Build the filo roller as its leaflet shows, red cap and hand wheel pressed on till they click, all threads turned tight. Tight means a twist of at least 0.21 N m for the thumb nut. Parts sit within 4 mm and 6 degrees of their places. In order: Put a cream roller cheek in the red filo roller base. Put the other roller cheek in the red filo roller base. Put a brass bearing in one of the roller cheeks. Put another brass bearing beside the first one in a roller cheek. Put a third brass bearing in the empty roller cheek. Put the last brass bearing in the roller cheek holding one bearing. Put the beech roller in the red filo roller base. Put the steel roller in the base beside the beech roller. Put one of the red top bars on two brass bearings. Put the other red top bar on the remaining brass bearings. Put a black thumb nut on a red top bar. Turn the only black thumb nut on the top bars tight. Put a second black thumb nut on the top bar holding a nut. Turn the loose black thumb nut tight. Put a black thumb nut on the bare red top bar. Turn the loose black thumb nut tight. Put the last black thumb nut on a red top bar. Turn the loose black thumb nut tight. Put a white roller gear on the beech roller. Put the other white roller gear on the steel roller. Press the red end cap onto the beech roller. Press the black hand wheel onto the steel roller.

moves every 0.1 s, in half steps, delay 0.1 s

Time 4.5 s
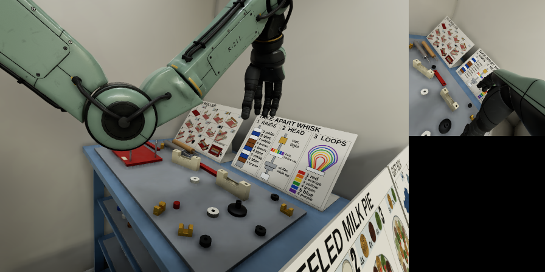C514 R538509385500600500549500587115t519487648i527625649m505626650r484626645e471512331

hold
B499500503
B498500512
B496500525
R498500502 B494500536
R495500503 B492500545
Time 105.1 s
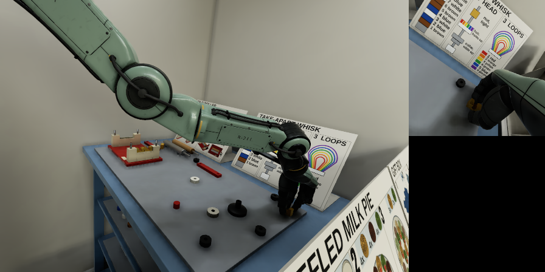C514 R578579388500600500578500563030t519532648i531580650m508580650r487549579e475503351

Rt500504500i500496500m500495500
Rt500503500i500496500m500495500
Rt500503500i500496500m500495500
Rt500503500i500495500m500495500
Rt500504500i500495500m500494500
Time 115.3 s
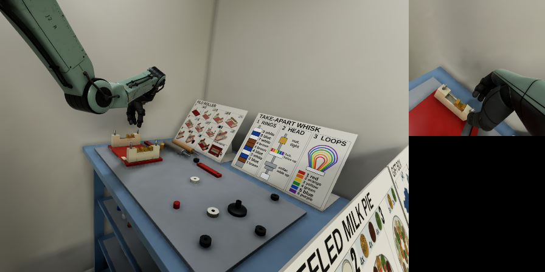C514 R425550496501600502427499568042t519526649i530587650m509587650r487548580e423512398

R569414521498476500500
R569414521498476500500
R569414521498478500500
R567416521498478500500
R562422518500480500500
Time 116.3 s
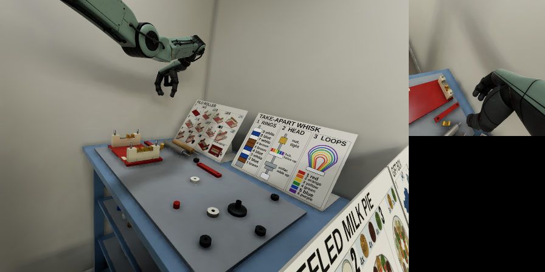C514 R456511505500600500407500537045t519524649i530588650m509588650r487548580e447467424

hold
hold
R500506500
R500514500e500516500
R500524500e500528500
R500532500e500536500
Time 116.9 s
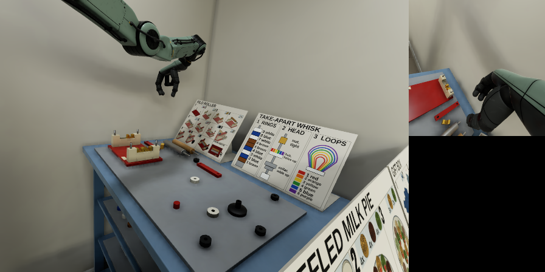C514 R457512505500600500407500537045t519524649i530588650m509588650r487548580e448468424

R500540502e500538500
R500550500e500544500
R500554500e500546498
R500550500e500546498
R500542500e500544500
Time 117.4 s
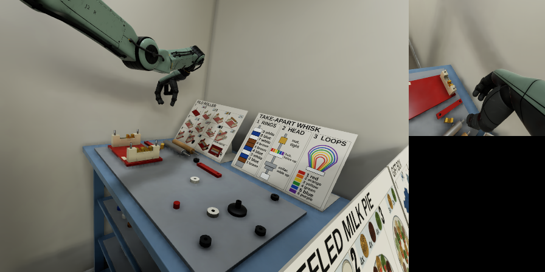C514 R457524505500600500407500537045t519524649i530588650m509588650r487548580e447479424

R500542498e500546500
R500544498e500544500
R500540500e500542500
R500540500e500542500
R500542500e500542500
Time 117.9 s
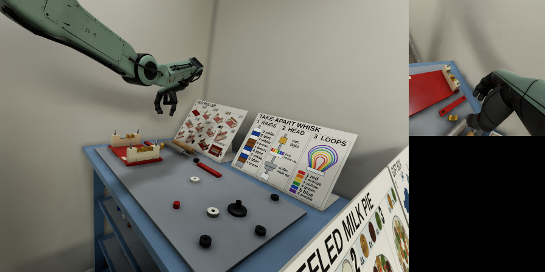C514 R457536505500600500407500537045t519524649i530588650m509588650r487548580e447492424

R500544500e500542500
R500542500e500542500
R500542500e500544500
R500540500e500544500
R500542500e500544500
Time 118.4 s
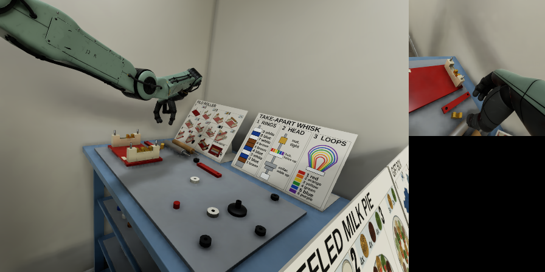C514 R457548505500600500407500537045t519524649i530588650m509588650r487548580e447503424

R500542500e500544500
R500544500e500544500
R500544500e500544500
R500544500e500544500
R500540500e500544500
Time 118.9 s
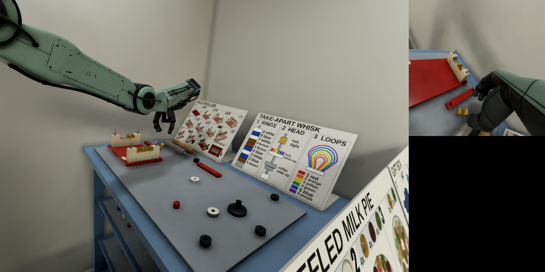C514 R457560505500600500407500537045t519524649i530588650m509588650r487548580e447516424

R500532498e500542500
R500520498e500530500
R500510500
hold
hold
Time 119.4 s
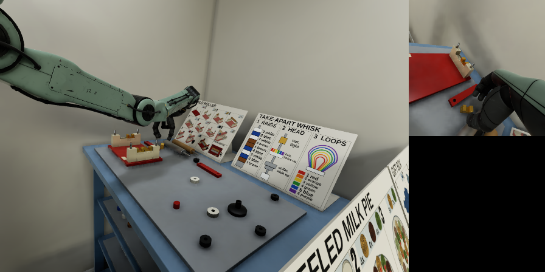C514 R457568505500600500407500537045t519524649i530588650m509588650r487548580e448524424

hold
R500514500
R500528500
R500538500
R500540500500502502500
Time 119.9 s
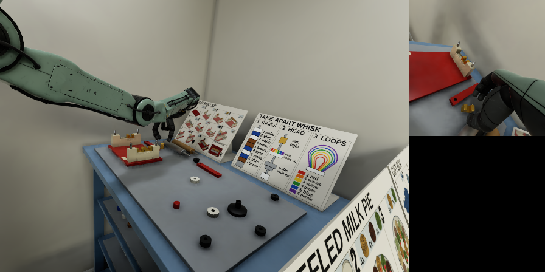C514 R457571505500600500407500537045t519524649i530588650m509588650r487548580e447525424

R500536500
R500528498500500500500
R500514498
hold
hold
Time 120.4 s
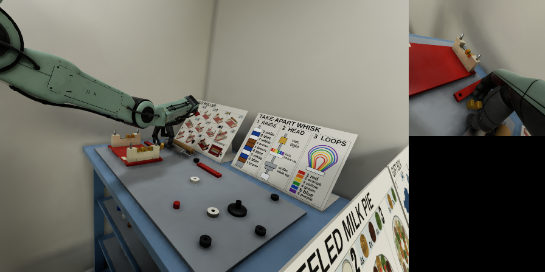C514 R457579505500600500407500537045t519524649i530588650m509588650r487548580e447526423

Rt500503500i500499500m500498500
Rt500506500i500496500m500494500
Rt500506500
Rt500505500i500496500m500494500
Rt500504500i500496500m500494500
Rt500504500i500496500m500494500
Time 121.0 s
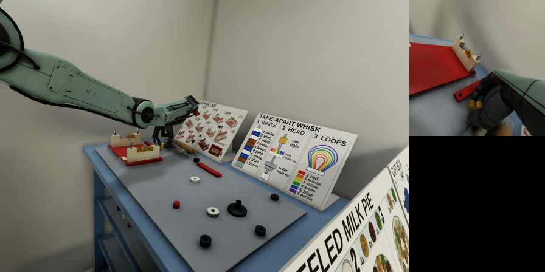C514 R457579505500600500407500537033t519530649i530583650m509581650r487548580e447526423

Rt500504500i500496500m500494499
Rt500504500i500496500m500494499
Rt500504500i500496500m500494500
Rt500504500i500496500
Rt500505500i500496500m500495500
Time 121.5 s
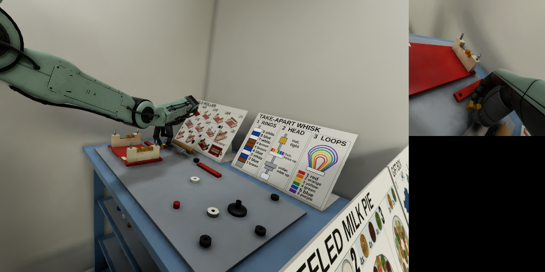C514 R457579505500600500407500537020t520536649i530577650m509572650r487548580e447526423

Rt500505500i500496500m499500500
Rt500500499i500496500
Rt500499499i500496500
Ri500496500
Ri500495500
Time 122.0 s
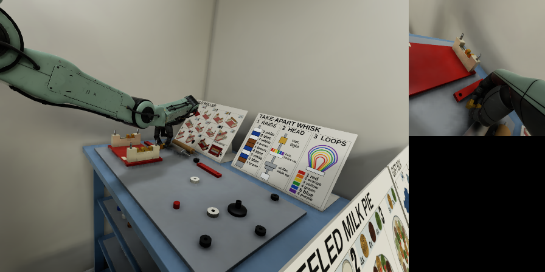C514 R457579505500600500407500537014t520538648i530571650m508572650r487548580e447526423

Ri500495500
Rt500499501i500497500
Rt500506499i500498499m500496498r500500499
Rt501514497i499495498m500493497r500500496
Rt502520494i498493497m500491496
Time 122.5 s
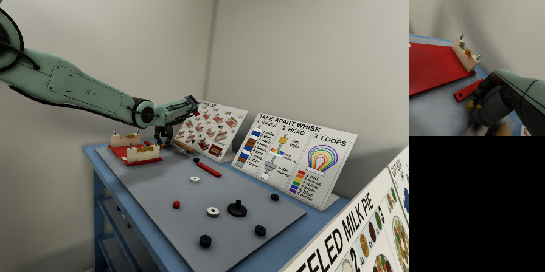C514 R457579505500600500407500537012t519538649i531567650m508570649r487548579e447526423

Ri498492497r500500496
Rt501512497i499493498m500494498r500500497
Rr500500497
Rr500500497
Rr500501497
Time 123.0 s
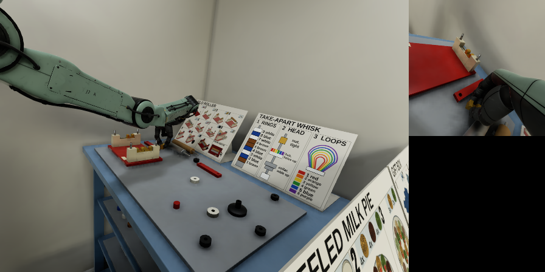C514 R457579505500600500407500537010t520539649i531567650m508569649r487548573e447526423

R500494500
R500480500r500501497e498484500
R500464500e498468500
R498452500e500460500
R498450500t502514495m499493497r500501498e500460500
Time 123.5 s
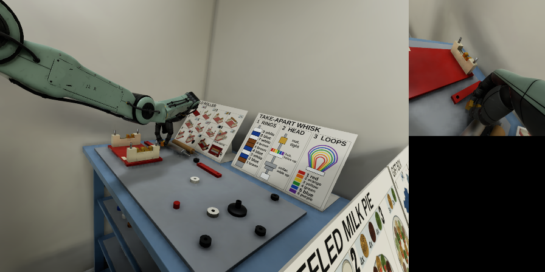C514 R457573505500600500407500537010t520539649i531567650m508569650r487550569e447523423

R500460500t502515495i498493497e500462500
R502464500t502516495i498492497r500502499e500464500
R500466500t502516495m500492497e500466500
R500466500t502517495i499491497e500466500
R500466498t502518494i499490496m499491496e500466500
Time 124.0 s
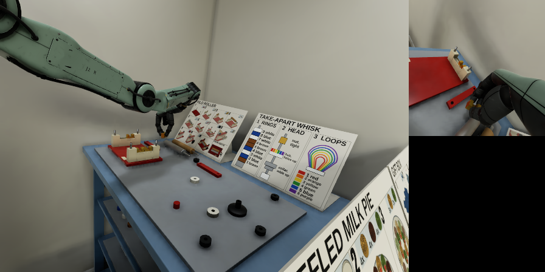C514 R457562505500600500407500537009t520540648i530567650m508569650r487552568e447513423

R500464498e500466498
R500464500i498491496e498464500
R500466500e500464500
R500464500e500464500
R500464500e500464500
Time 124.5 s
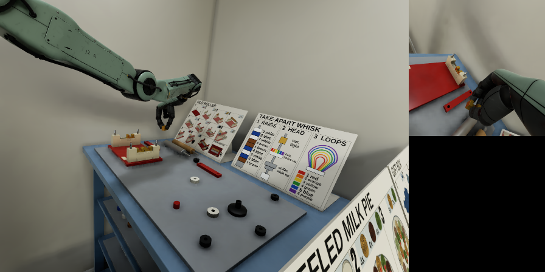C514 R457553505500600500407500537009t520540648i531567650m508569650r487552568e447503423

R500466500e498466500
R500476500e498468498
Re498480498
hold
hold
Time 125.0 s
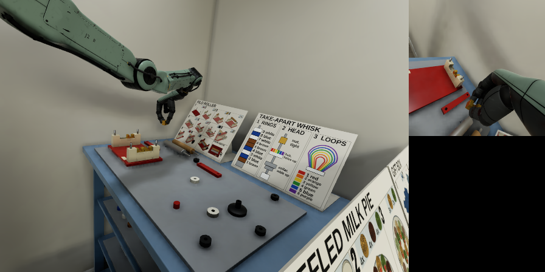C514 R457547505500600500407500537009t520540648i531567650m508569650r487552568e447494423

R500496500
hold
R497498497
R483500494500504500500
R468502489500510500500
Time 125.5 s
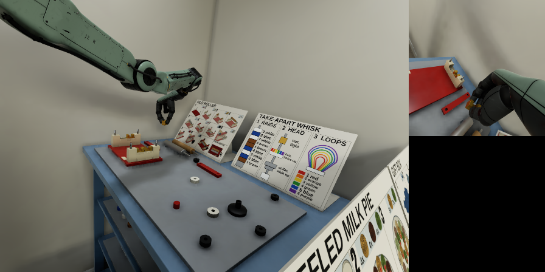C514 R456547505500600500407500538009t520540648i531567650m508569650r487552568e447495423

R456504484500514500500
R449504481500514500500
R445504478500516500500
R440506475500518500500
R430506472500520500500
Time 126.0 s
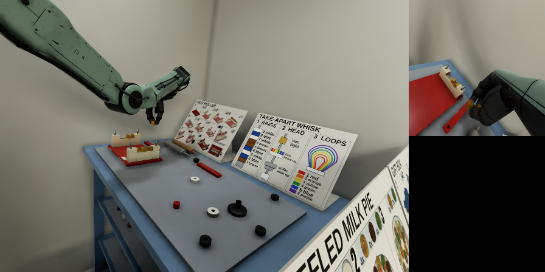C514 R443548500500600501414500551009t520540648i531567650m508569650r487552568e439514416

R422508471500522500500
R413512469498524502500
R403516464498528502500
R407524465500528500500
R421532470500524500500
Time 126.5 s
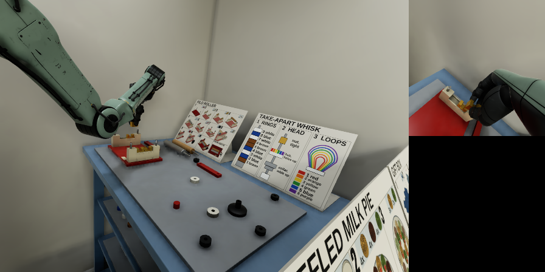C514 R419551491501600500428500570009t520540648i531567650m508569650r487552568e424533403

R449536481500514502500
R477536491
R496524499
hold
R500498500500500500500
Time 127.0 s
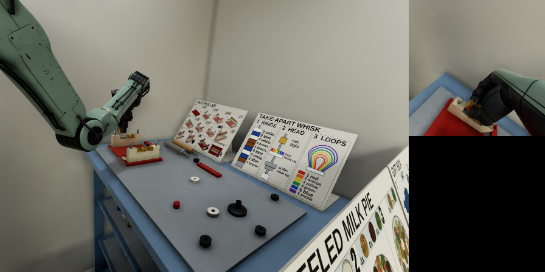C514 R410559488500600500435500576009t520540648i531567650m508569650r487552568e416542394

hold
R500500498
R504504499504506501500
R505510497510512502500
R506516493517508508500
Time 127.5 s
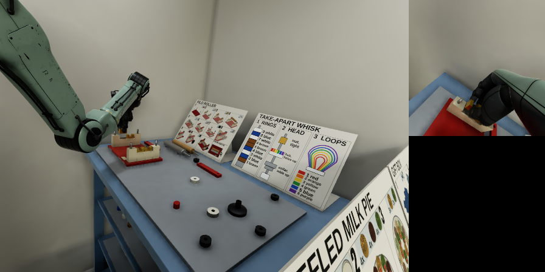C514 R410560488500600502437498578009t520540648i531567650m508569650r487552568e416542393

R506520491521502515500
R506520493521500517500
R505518495517500514500
R503516497510500508500
R500512498
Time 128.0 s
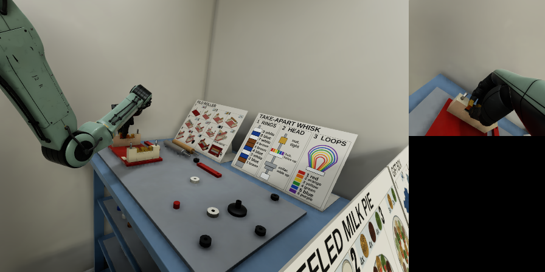C514 R411565487488597519441478577009t520540648i531567650m508569650r487552568e416549381

hold
R500502498
R503500497498500500500
R503500497496500499500
R500502502490500492500
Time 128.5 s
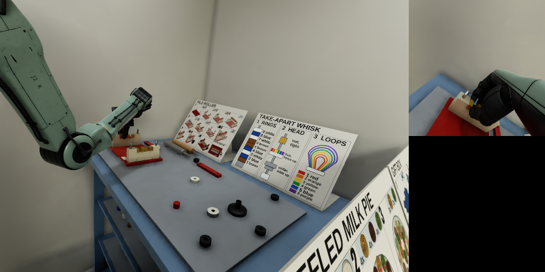C514 R411566487488597519441477577009t520540648i531567650m508569650r487552568e416550379

R495502505481500484500
R494504507480500481500
R494506507483500486500
R495504505490500492500
hold
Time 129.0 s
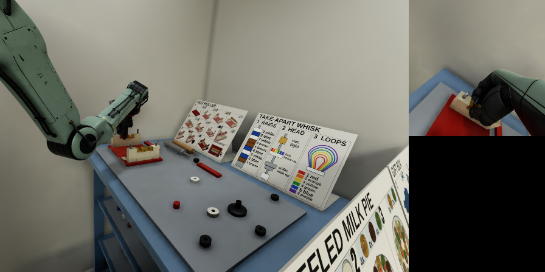C514 R411567488500600504439496579009t520540648i531567650m508569649r487552568e415546387

hold
hold
Rt501511497i499494498m500495498
Rt500502500i500499500m500499500
Rt500499500i500501500m500501500
hold
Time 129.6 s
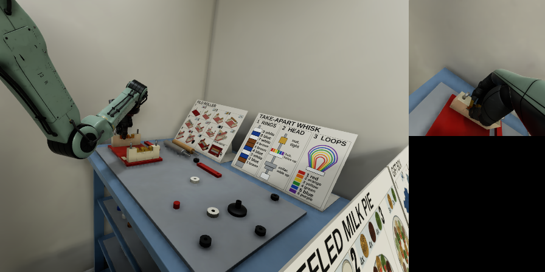C514 R410567488501600504439497579011t520539649i531568650m508569650r487552568e415545388

Rt500500499i500501500m500501500
Rt500499500i500501500m500501500
Rt500496500i500504500m500504500
Rt500492500i500510500m500509500r500498505
Rr500497508
Rt500497500r500497508
Rt500501500r500499506
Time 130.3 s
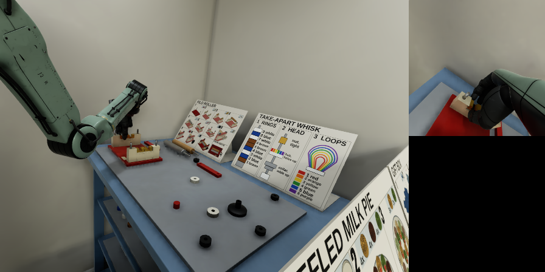C514 R410567488501600504439497579027t520531648i531577650m508578650r487550572e415546388

Rr500500504
Rr500500503
hold
R500494500
R500478500
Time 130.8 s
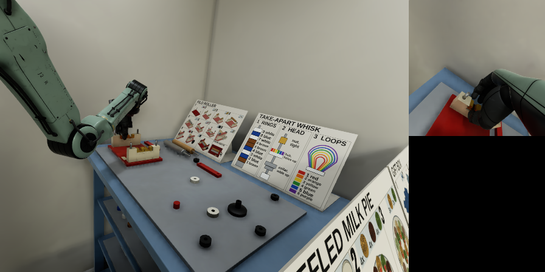C514 R410567488500600504439497579028t520532648i531579650m508580650r487548579e415546388

R508460502500504500500
R527444508498516500500
R550438517496528501500
R572444526496542501500
R591464532494554501500
